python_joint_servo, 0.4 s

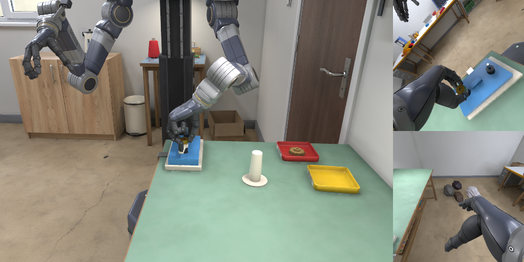R joints 49 37 -25 116 41 -96 36, 499 -276 279, 27 49 -83, 92 -39 7, 96, tips 15 -12 123, 21 106 124, 4 106 125, -13 107 122, -28 104 102. L joints 21 49 -38 61 65 -97 -80, 530 113 84, 0 0 -100, 15 99 0, 17, tips 24 -31 124, 23 -65 125, 5 -61 124, -10 -40 59, -21 -40 53. Torso joints 603. Base. Camera 1362 220 459, -92 -8 -38, -9 100 1
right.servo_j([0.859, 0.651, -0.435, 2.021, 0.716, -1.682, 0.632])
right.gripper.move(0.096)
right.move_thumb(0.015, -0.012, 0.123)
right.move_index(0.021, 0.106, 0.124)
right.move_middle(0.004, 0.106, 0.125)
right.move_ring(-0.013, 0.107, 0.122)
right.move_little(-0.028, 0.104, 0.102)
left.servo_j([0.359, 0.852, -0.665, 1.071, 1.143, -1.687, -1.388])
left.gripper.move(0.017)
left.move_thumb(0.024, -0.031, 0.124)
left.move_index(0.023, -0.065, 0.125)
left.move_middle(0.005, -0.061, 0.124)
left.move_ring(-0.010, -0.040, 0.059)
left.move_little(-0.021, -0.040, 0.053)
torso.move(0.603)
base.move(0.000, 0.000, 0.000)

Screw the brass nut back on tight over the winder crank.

right.servo_j([0.859, 0.651, -0.435, 2.019, 0.716, -1.682, 0.632])
left.servo_j([0.302, 0.935, -0.686, 0.926, 1.195, -1.770, -1.599])
left.gripper.move(0.001)
left.move_thumb(0.011, -0.055, 0.115)
left.move_index(0.022, -0.051, 0.121)
left.move_middle(0.005, -0.052, 0.120)
left.move_ring(-0.010, -0.042, 0.056)
left.move_little(-0.021, -0.041, 0.052)
